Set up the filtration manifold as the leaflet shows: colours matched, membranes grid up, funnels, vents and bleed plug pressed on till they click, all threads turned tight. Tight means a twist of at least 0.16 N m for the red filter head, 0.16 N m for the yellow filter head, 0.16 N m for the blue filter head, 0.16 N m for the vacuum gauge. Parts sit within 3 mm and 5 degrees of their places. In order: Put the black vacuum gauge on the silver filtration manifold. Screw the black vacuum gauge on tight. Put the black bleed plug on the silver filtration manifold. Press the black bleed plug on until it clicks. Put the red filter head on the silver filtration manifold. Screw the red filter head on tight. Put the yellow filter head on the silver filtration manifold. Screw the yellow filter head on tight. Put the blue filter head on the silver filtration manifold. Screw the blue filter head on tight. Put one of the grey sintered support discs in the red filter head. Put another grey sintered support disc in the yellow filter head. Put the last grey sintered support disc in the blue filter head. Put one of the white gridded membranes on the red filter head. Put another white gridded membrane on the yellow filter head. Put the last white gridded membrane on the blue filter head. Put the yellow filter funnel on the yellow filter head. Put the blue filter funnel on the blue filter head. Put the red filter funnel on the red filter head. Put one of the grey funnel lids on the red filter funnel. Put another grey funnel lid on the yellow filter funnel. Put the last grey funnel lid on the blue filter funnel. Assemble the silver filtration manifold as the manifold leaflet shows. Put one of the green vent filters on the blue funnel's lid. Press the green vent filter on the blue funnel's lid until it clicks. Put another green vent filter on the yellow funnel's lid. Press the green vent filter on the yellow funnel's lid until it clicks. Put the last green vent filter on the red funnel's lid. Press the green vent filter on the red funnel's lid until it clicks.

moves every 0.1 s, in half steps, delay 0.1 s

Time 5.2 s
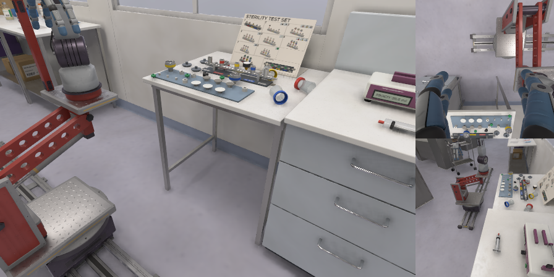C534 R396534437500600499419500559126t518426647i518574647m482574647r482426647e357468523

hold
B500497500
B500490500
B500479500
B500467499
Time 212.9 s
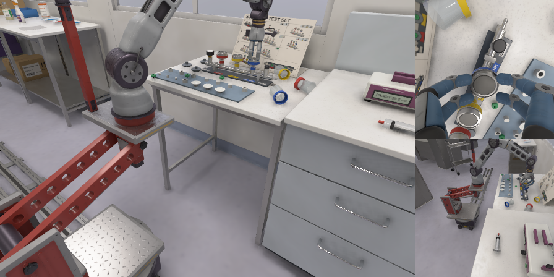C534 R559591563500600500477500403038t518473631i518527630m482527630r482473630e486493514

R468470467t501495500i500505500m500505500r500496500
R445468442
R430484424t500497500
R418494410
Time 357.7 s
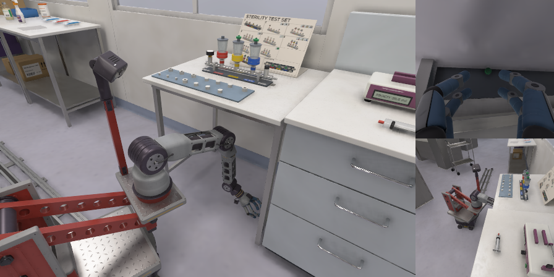C534 R579813513570564468541500591051t518466647i518533646m482533647r482467647e521680521

R493500516 B500500494
R495500507
hold
hold
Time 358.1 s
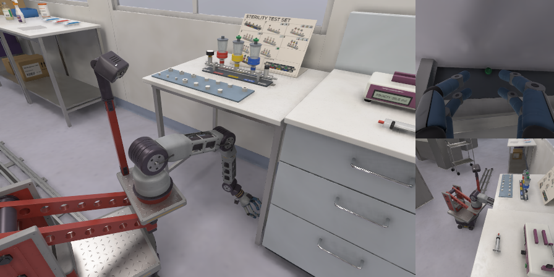C534 R579813513570564469541500591051t518466647i518533646m482533647r482467647e521680521

hold
Rm500501500
Rt500490502i500510502m500511502r500489502
Rt500465500i500534500m500534500r500466500
Rt500446490i500552492m500556490r500444490
Rt500445479i500558481m500556481r500444481
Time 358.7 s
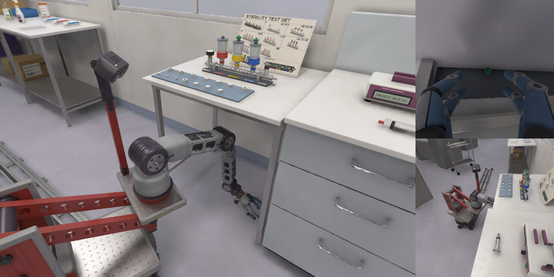C534 R579813513570564469541500591110t518435647i518561648m482562648r482438648e521680521

Rt500464480i500541480m500540480r500460480
Ri500522486m500520487r500480487
Rt500490493
hold
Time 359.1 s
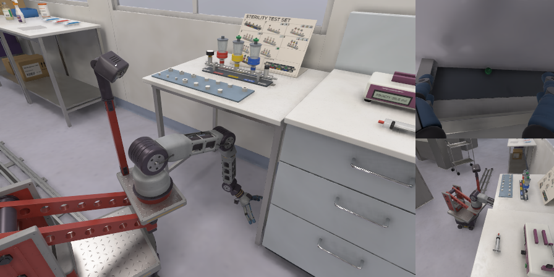C534 R579813513570564469541500591126t518401630i518601630m482602629r482399629e521680521

Rt500498497
hold
Rt500505505i500497503
Rt500511509i500494505
Rt500512510i500492506
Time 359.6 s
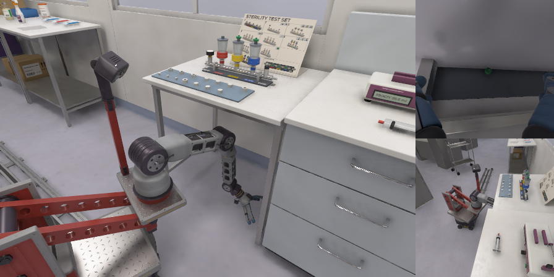C534 R579813513570564469541500591126t518406634i518598632m482602629r482398629e521680521

Rt500513509i500491506
Rt500513509i500491506
Rt500514508i500491506
Rt500514507i500491505
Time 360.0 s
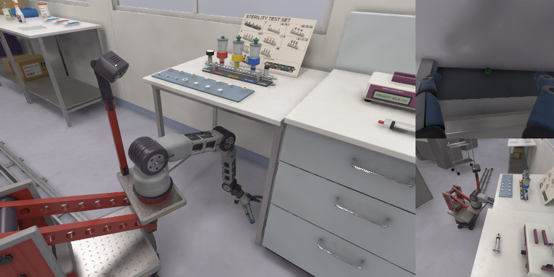C534 R579813513570564469541500591126t518420643i518589638m482602629r482398629e521680521

Rt500513506i500491505
Rt500510505i500491505
Rt500507503i500491504
Rt500503501i500490504
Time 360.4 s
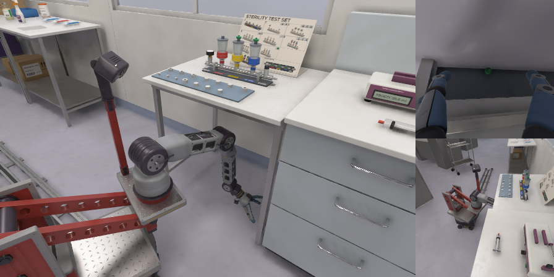C534 R579813513570564469541500591126t518434650i518579644m482602629r482398629e521680521

Rt500499500i500490504
Rt500499500i500490503
Rt500501500i500490503
R507504503500502500500t500498500i500495502
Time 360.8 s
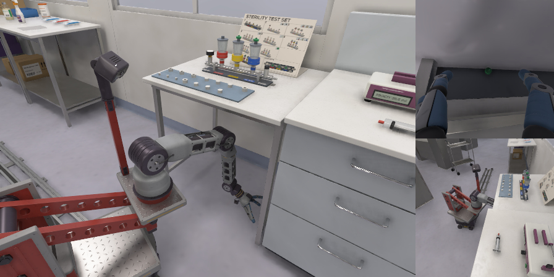C534 R579813513570564469541500591117t518434650i518567648m482602629r482398629e521680521

R522514506500508498500t500498499i500495501
R534522505497514497500t500498499i500495501
R540526504497516495500t500498499i500495501
R541524501497518495500t500501500i500495501
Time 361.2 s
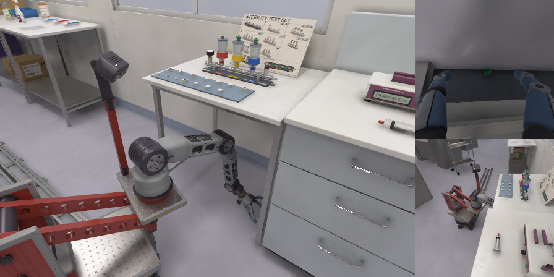C534 R585816514569562463548500588113t518432649i518561649m482602629r482398629e520688519

R538524498497518495500i500495501
R534522495497516495500i500495501
R531520491497514495500t500501501i500495501
R530516487497512497500t500501501i500495501
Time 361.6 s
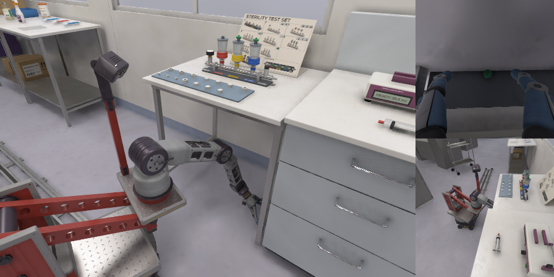C534 R593821513567558453557500582107t518433649i518556651m482602629r482398629e517701515

R527512484i500495501
R522506487t500499500i500495501
Ri500495501
R504500499t500498499i500496500
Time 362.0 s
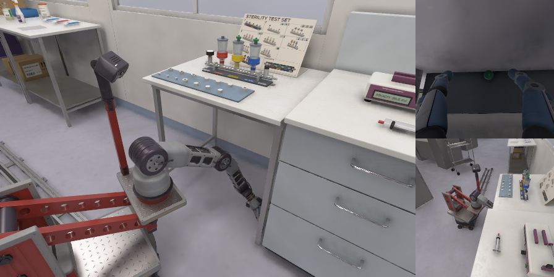C534 R597822511566557451560500580101t518433650i518550652m482602629r482398629e516706511

Rt500498499
Ri500498500
Rt500497499i500502499
Rt500497499i500498500
Rt500497499
Rt500502501i500496500
hold
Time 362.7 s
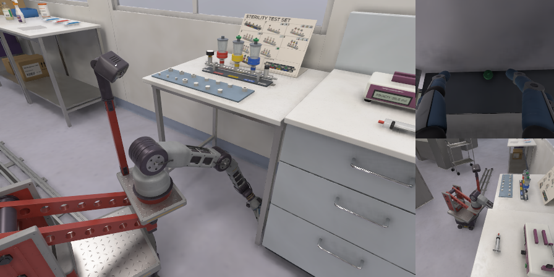C534 R597822511566557451559500580102t518428648i518547651m482602629r482398629e516706511

Rt500502501
Ri500498500
hold
Rt500499500
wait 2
R507502496i500498499
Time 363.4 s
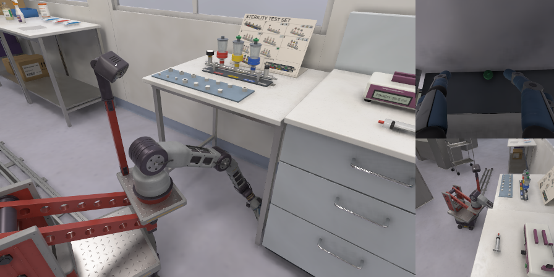C534 R597822511566557451559500580098t518430649i518543651m482602629r482398629e516706511

R513502495502500500500t500499500
R517502492502500502500
R517502494i500498500
R517502492500500502500t500498499i500497499
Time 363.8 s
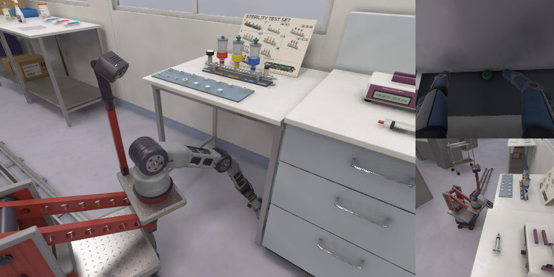C534 R600823510565558452560500580097t518429649i518541650m482602629r482398629e517707509

R517502492500500502500t500498499
R519500492502500502500
R519502492503500503500t500501500i500498499
R519502492t500501500i500498499
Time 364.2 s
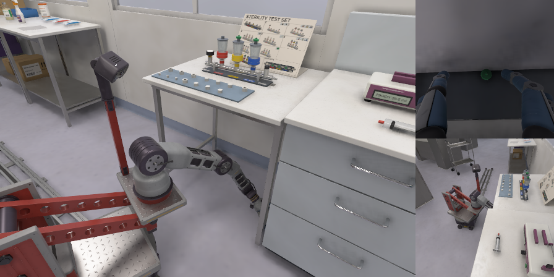C534 R604823508564560452560500580095t518427648i518538649m482602629r482398629e518709507

R517502494i500498499
Rt500502501i500497499
R503500497
Ri500497499
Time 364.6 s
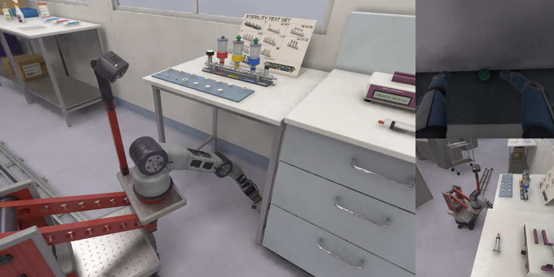C534 R606823507564560453559500580089t518429649i518535648m482602629r482398629e518711505

Rt500499500
Ri500498499
Rt500495498i500498499
Rt500495498
Rt500497499
hold
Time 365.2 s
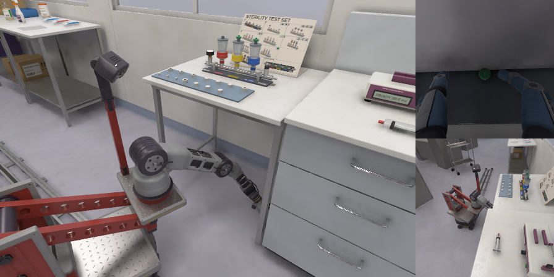C534 R606823507564560453559500580091t518424648i518531647m482602629r482398629e518710505

Rt500498499
Rt500496498
hold
Rt500499500
Rt500499500
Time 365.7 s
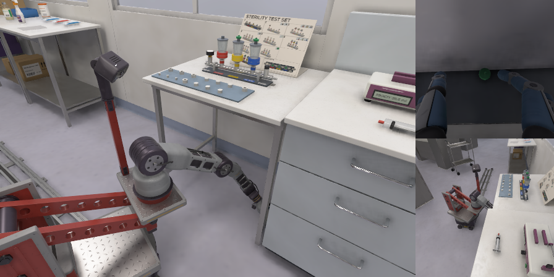C534 R606823507564560453559500580094t518421646i518531647m482602629r482398629e518710505

hold
Rt500497498
Rt500500499
Rt500502501
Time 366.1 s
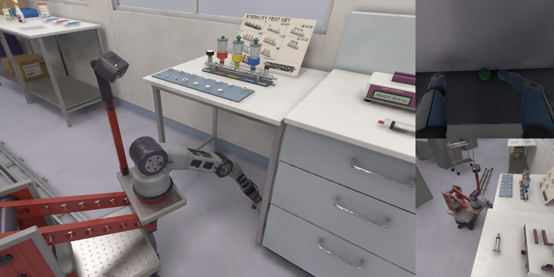C534 R606823507564560453559500580095t518420645i518531647m482602629r482398629e518710505

Rt500506503
Rt500506503
Rt500502501
hold
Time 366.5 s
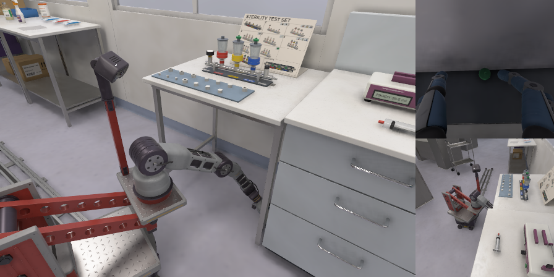C534 R606823507564560453559500580091t518425648i518531647m482602629r482398629e518710505

Rt500499500
Rt500499500
Rt500499499
Rt500496498
Rt500497499
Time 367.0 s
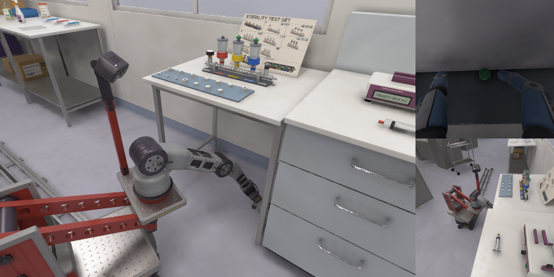C534 R606823507564560453559500580092t518424647i518531647m482602629r482398629e518710505

Rt500502501
Rt500500499
Rt500497498
Rt500500499
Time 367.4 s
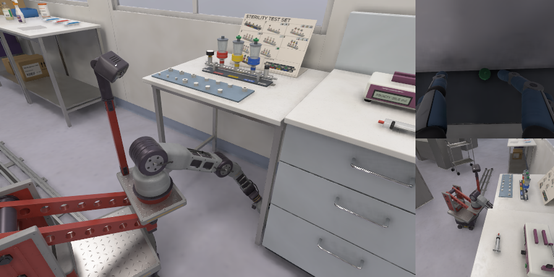C534 R606823507564560453559500580093t518422646i518531647m482602629r482398629e518710505

Rt500506503
Rt500506503
Rt500495497
Rt500495498
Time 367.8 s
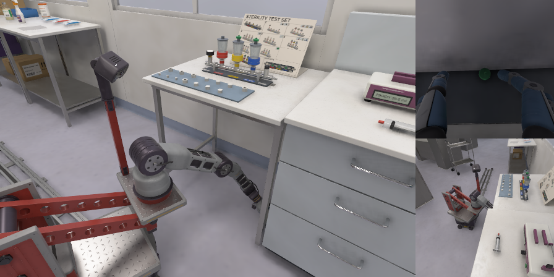C534 R606823507564560453559500580090t518426648i518531647m482602629r482398629e518710505

Rt500502501
Rt500507504
Rt500504502
Rt500501500
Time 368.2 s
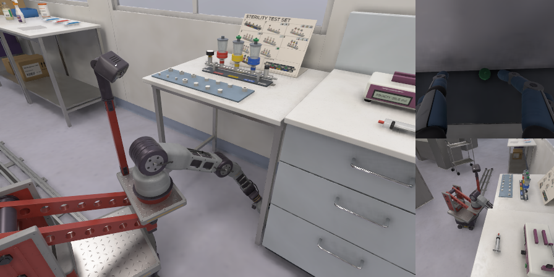C534 R606823507564560453559500580088t518427649i518531647m482602629r482398629e518710505

Rt500497499
Rt500499500
Rt500501500
Rt500497499
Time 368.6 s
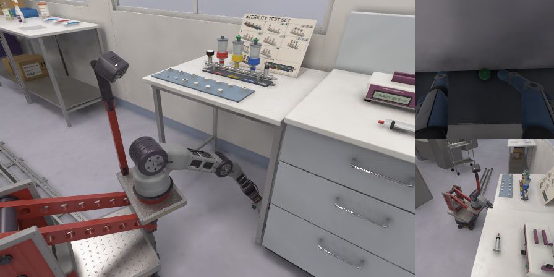C534 R606823507564560453559500580089t518426648i518531647m482602629r482398629e518710505

Rt500497498
Rt500501500
Rt500499500
Rt500504502
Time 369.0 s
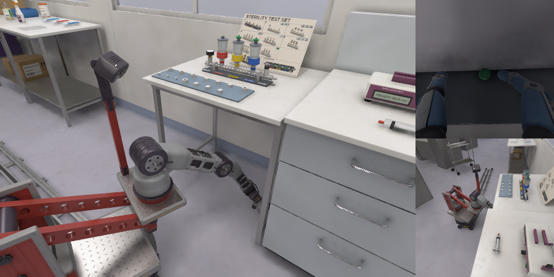C534 R606823507564560453559500580090t518425648i518531647m482602629r482398629e518710505

R502502500500500502500t500507502
R505502497t500503501
R507504494t500503501
R509504494t500505501
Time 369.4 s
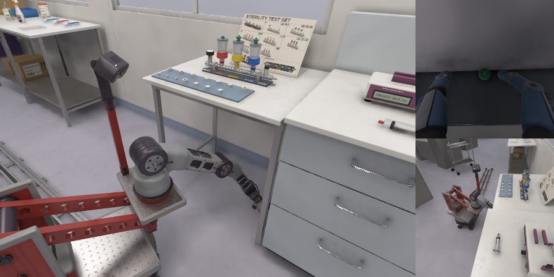C534 R607824507564561453559500580087t518429649i518531647m482602629r482398629e518711504

R509504494t500504501
R509504494t500503501
R507504494t500504501
R509504494t500504501
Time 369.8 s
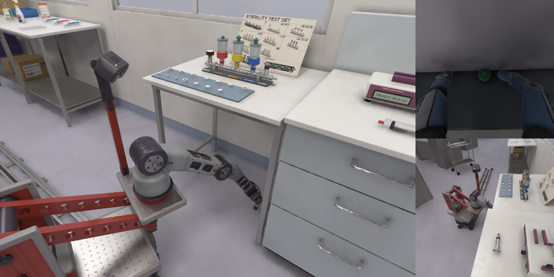C534 R609825505564561453559500580080t518435651i518531647m482602629r482398629e517714502

R509502496t500502500
R505504495t500502500
R503502497t500503500
R503500497t500504501
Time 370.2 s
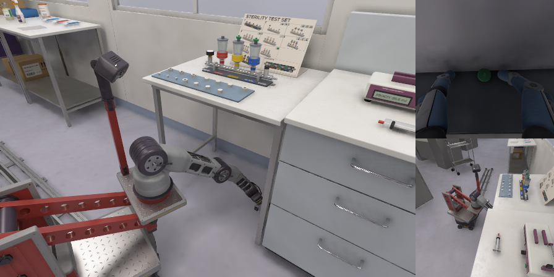C534 R610825505564561453559500580077t518438651i518531647m482602629r482398629e516717501

R503498497t500504501
R503498497502500500500t500504500
R502500500t500503500
Rt500503500
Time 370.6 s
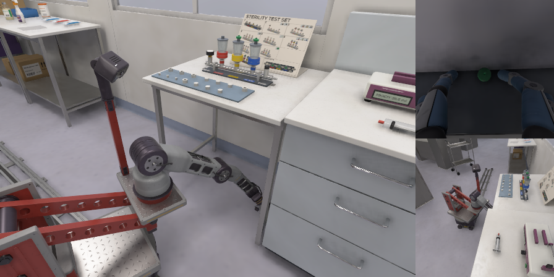C534 R610825504564561453559500580072t518443652i518531647m482602629r482398629e517716501

R498502500t500505500
hold
Rt500505500
Rt500505500
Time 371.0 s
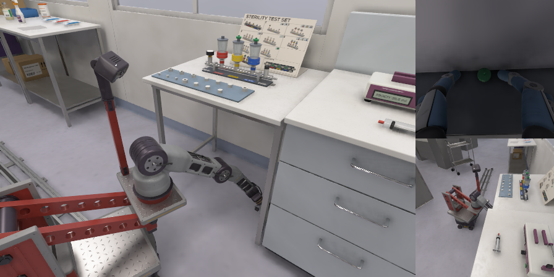C534 R610825504564561453559500580067t518448652i518531647m482602629r482398629e517716501

Rt500505500
Rt500505499
Rt500504499
Rt500504499
Rt500505499
Rt500506499
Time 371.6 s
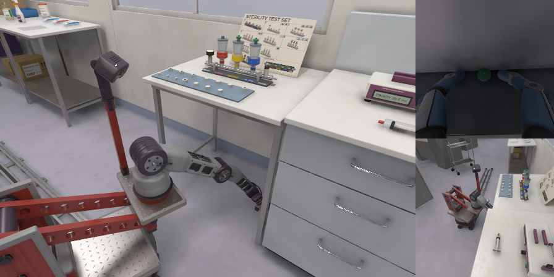C534 R610825504564561453559500580059t518457651i518531647m482602629r482398629e517716501

Rt500505499
Rt500503499
R500500500500500502500t500503499
Rt500503499
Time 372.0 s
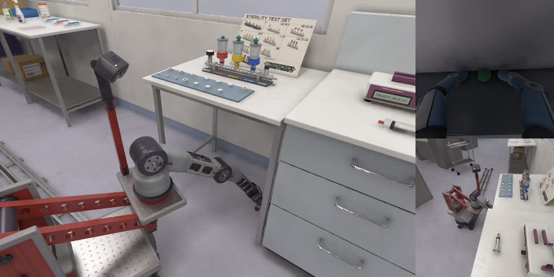C534 R610825504564561453559500580054t518462650i518531647m482602629r482398629e517716501

R502500498t500503499
Rt500503499
Rt500503499
Rt500503499
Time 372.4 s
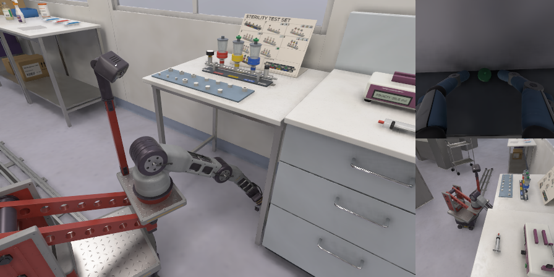C534 R610825504563562453559500580049t518466648i518531647m482602629r482398629e517716500

Rt500503498
Rt500503498
Rt500503498
Rt500504498
Rt500492499i500492500
Rt500509498i500494501
Rt500512501i500494501
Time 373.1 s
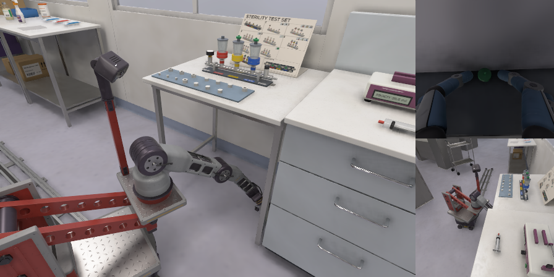C534 R610825504563562453559500580043t518468645i518527647m482602629r482398629e517716500

Rt500511501i500493500
Rt500511501i500492500
Rt500513498i500492499
Rt500513498i500492499
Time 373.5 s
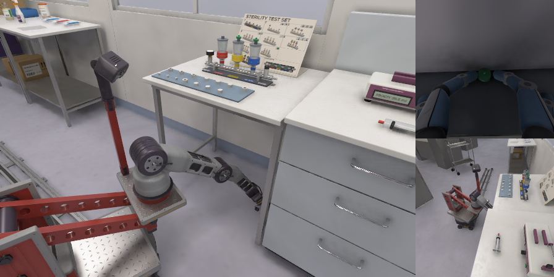C534 R610825504563562453559500580022t518483646i518521647m482602629r482398629e517716500

Rt500516495i500491498
R502500500t500517493
Rt500517493
Rt500517493
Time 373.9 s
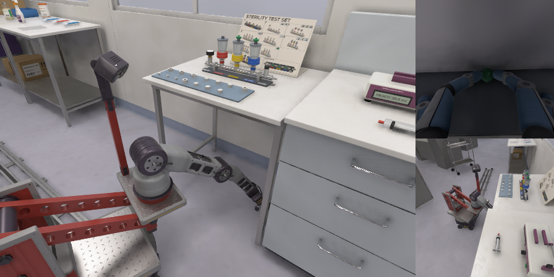C534 R610825504563562453559500580011t519496643i518523649m482602629r482398629e517716501

Rt500516492
Rt499516491
hold
Rt500495502
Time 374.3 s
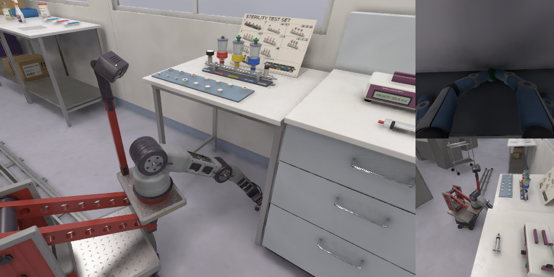C534 R610825504563562453559500580010t518502641i518528650m482602629r482398629e517716501

R500500500t500491504i500486497
R498500500t501490504
R496502501t501494503
R494502501t501501500
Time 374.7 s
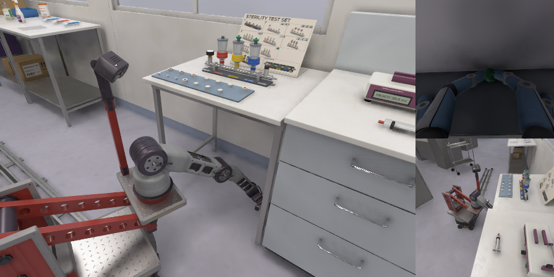C534 R610825505563562454559500581014t519492645i518522649m482602629r482398629e517715501

R492502502t501509496
R492500502
R491500504
R491500506t498509496i500491497
